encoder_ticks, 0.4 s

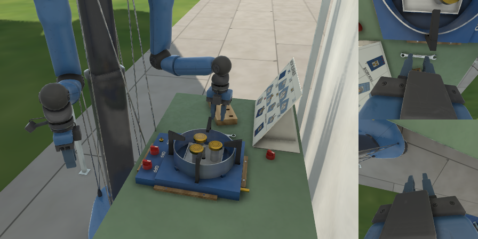R joints 23 -12 125 0 -113 -93, 328 -322 182, 0 0 -100, 94 -35 1, 24. L joints 14 -13 117 0 -105 -72, 344 282 132, -1 0 -100, -85 -53 1, 30. Torso joints 831. Base. Camera 1119 -468 768, -70 50 -52, 59 81 -1
2312,1914,3473,2048,761,991,24,2210,1903,3378,2049,858,1228,30,831,0,0,2048

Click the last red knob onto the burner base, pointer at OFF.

2311,1914,3472,2047,761,991,24,2241,2102,3160,2046,881,1492,30,831,0,0,2048
